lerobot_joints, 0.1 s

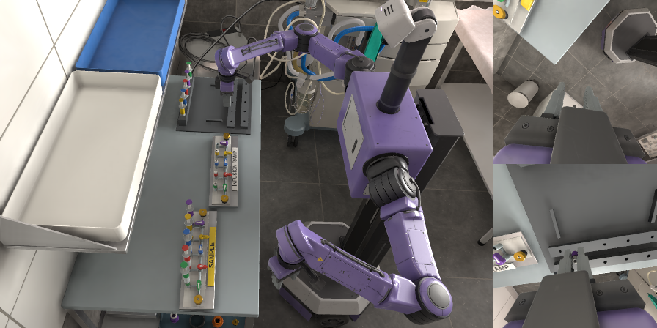R joints 82 61 99 95 -58 -112 71, 532 -326 84, 0 0 -100, -2 -100 0, 12. L joints 131 103 66 123 -37 -137 15, 357 441 162, 0 0 -100, -86 -52 0, 38. Torso joints 767. Camera 496 864 1159, -3 -63 -78, -100 0 4
{"right_j1.pos": 81.6, "right_j2.pos": 60.8, "right_j3.pos": 99.0, "right_j4.pos": 94.7, "right_j5.pos": -57.5, "right_j6.pos": -112.3, "right_j7.pos": 71.1, "right_grip.pos": 13, "left_j1.pos": 130.7, "left_j2.pos": 102.8, "left_j3.pos": 65.5, "left_j4.pos": 123.0, "left_j5.pos": -37.0, "left_j6.pos": -136.9, "left_j7.pos": 15.0, "left_grip.pos": 40, "t1.pos": 767.4}

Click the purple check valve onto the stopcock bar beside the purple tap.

{"right_j1.pos": 83.5, "right_j2.pos": 52.8, "right_j3.pos": 97.7, "right_j4.pos": 93.5, "right_j5.pos": -56.7, "right_j6.pos": -113.5, "right_j7.pos": 78.3, "right_grip.pos": 0, "left_j1.pos": 130.7, "left_j2.pos": 102.9, "left_j3.pos": 65.3, "left_j4.pos": 123.0, "left_j5.pos": -37.4, "left_j6.pos": -136.5, "left_j7.pos": 14.7, "left_grip.pos": 40, "t1.pos": 768.8}
